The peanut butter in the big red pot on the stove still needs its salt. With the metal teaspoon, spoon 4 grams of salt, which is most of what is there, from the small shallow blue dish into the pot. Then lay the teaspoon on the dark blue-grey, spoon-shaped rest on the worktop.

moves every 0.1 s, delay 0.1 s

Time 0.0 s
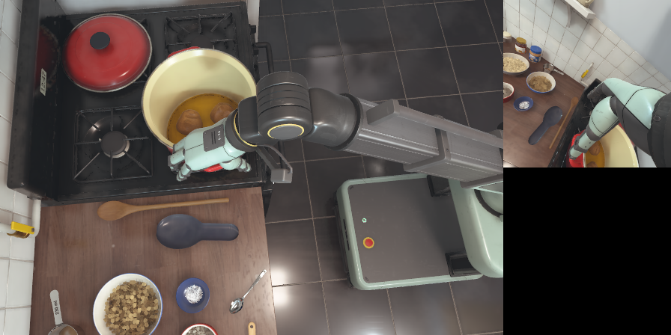C573 R485666298500600500400500490096t515488623i521606624m504606625r487607622e533629305

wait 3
Re500500500
Re500500499
Re501499499
R499501501e501499500
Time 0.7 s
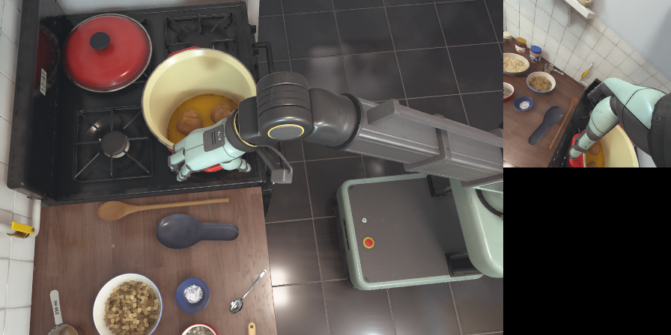C573 R485666297500600500400500490096t515488623i521606624m504606625r487607622e533628305

Re501499500
Re501498500
R500500500e501498500
Re501498500
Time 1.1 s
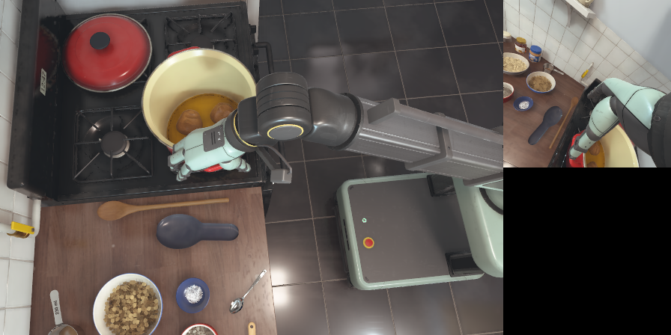C573 R485666298500600500400500490096t515488623i521606624m504606625r487607622e533628305

Re502497500
Re502497500
Re502497500
Re502497500
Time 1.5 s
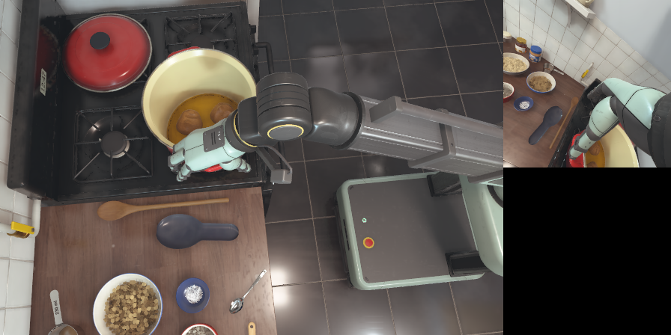C573 R485666297500600500401500490096t515488623i521606624m504606625r487607622e534627305

R500499501e501496500
hold
Re501498500
R500499500
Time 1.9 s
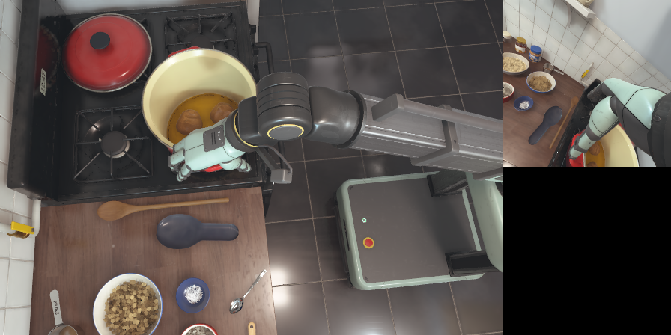C573 R485666298500600500400500490096t515488623i521606624m504606625r487607622e534627305

hold
hold
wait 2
Ri501500500r500494501
R499499501i502500500m501500500r500467498
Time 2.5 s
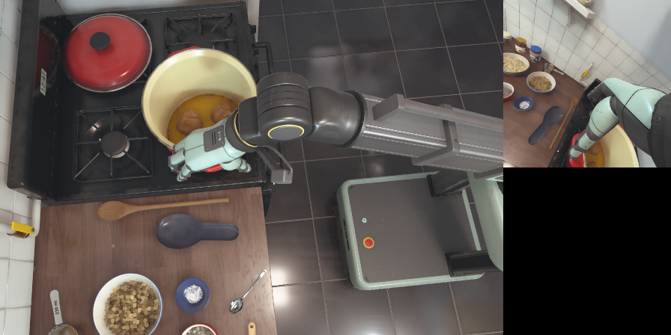C573 R485666297500600500400500490096t515488623i521606624m504606625r487607622e534626305

Rm502500500r502438474
Rm502500500r502444453
Ri501500500r504470450
Rr502493472
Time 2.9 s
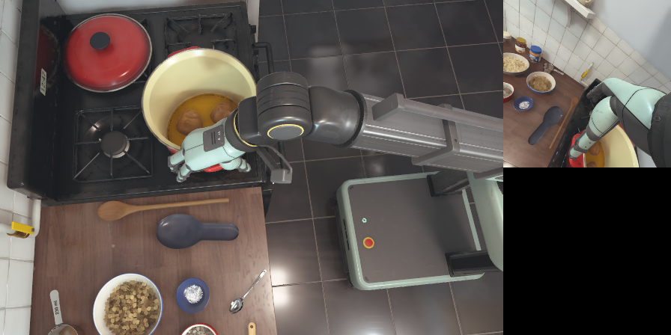C573 R485666298500600500400500490096t515488623i523606624m506606625r490542587e534626305

hold
Rr500500495
R501504496500501500500t500503501i500494501m500497500
R503515486499504500500t500506501i500490501m500493500
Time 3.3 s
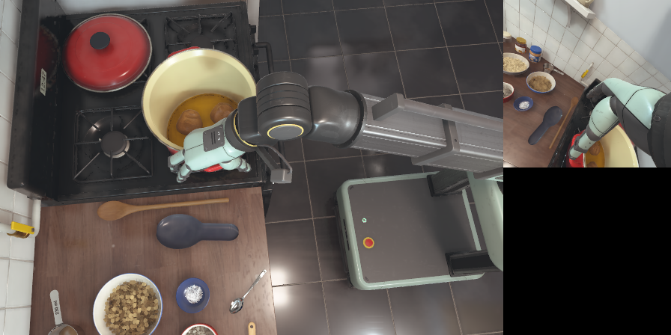C573 R485666298500600500400500490096t515488623i524605624m506606625r490540568e534626305

R506527476498507500500t500509501i500488501m500490500
R508538467498510501500t500510501i500490500m500489500
R509544463498512501500t500511500i500490500m500489500
R510549459498513501500t500511500i500489500m500489500
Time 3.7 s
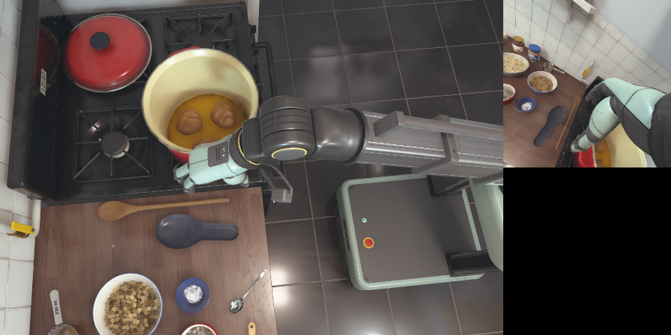C573 R487675290500600498400500498079t515498625i524591626m506595625r490541566e538636296

R510553456497514501500t500511500i500489500m500489500
R511557454497515501500t500511500i500489500m500489500
R511560454497516501500t500511500i500489500m500489500
R511562454497516501500t500510500i500490500m500489500
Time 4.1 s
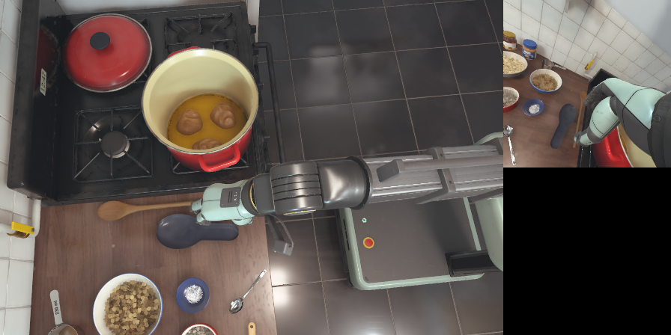C573 R490692276498600496401499514052t515512625i524577626m506581625r490541566e543652281

R511563455497516501500t500510500i500495500m500490500
R511563456496516502500t500508500i500497500m500495500
R510563459496517502500t500503500m500496500
R509562462496517501500m500499500
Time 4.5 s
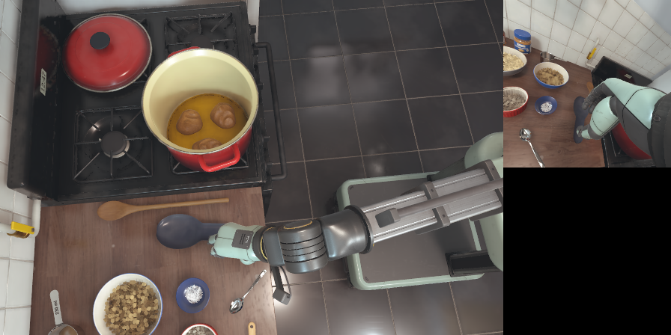C573 R494713261496600492405498532032t515523625i524570626m506570625r490541566e547670266

R508561465497516501500t500505499i500496499m500496499r500500499
R508558469497515501500t500501500i500499500m500499500r500499500
R507555473497514501500t500501500
R506552477497514501500
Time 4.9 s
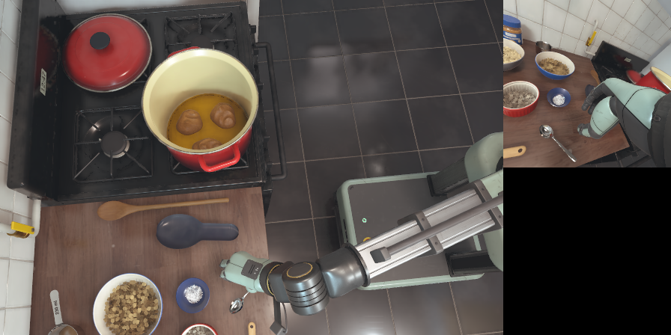C573 R497733249493599490413499549027t515525624i524567625m506568625r490540566e549686254

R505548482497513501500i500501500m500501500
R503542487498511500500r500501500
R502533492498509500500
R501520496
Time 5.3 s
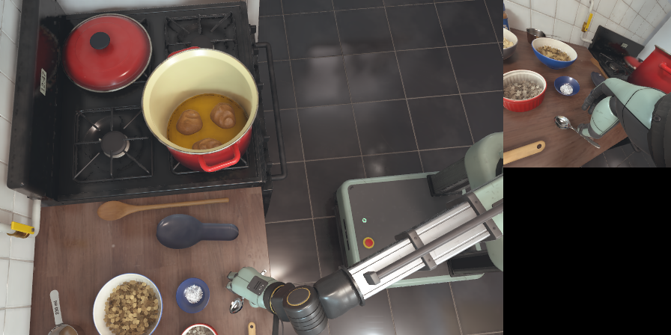C573 R498748243491599488420500560029t515525624i524569625m506569625r490540566e549698247

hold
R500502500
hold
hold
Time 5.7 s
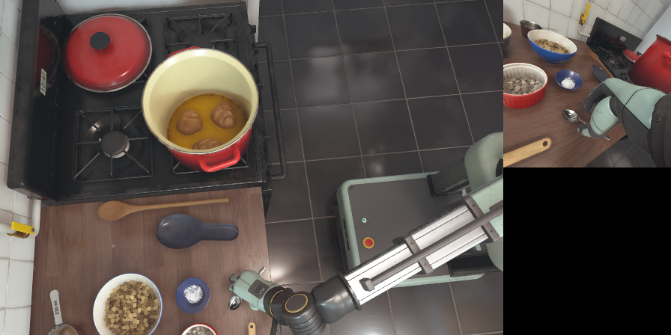C573 R499752243490599488422500563029t515525624i524569625m506569625r490541566e549700246

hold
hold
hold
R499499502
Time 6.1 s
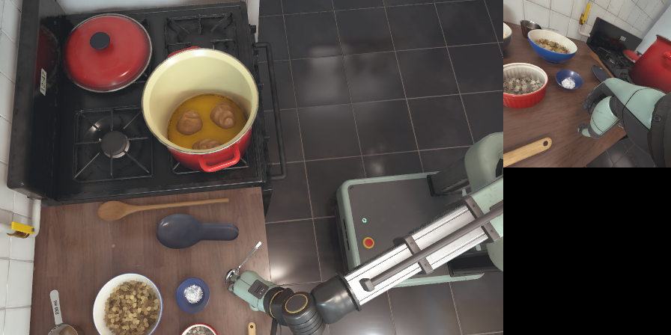C573 R499752242490599488422500563029t515525624i524569625m506569625r490541566e549700246

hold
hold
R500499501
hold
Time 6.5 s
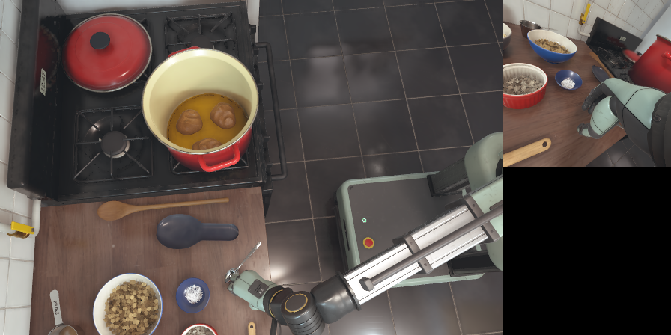C573 R498752243490599488422500563029t515525624i524569625m506569625r490541566e549700246

hold
R499499512
R498500526
R498501542500501500500
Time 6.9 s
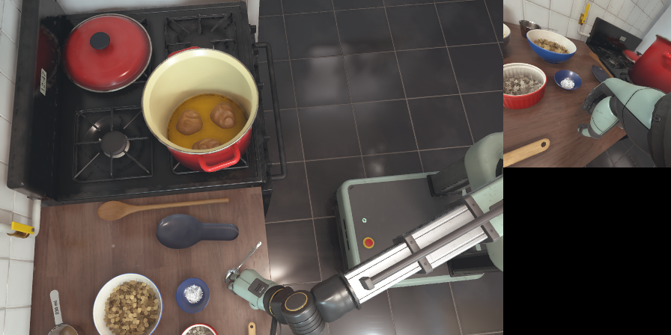C573 R498752246490599488423500563029t515525624i524569625m506569625r490541566e549700249

R498503551
R498505548500502500500
R498507539
R499506524
